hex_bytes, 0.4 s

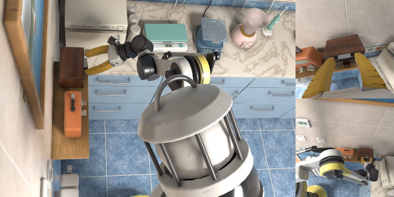R -7 1290 730, -80 59 -7, -8 0 100, 66. Camera 1376, 18 89 41, 98 -19 0

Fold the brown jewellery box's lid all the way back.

7FE8017FE7FF800800A88
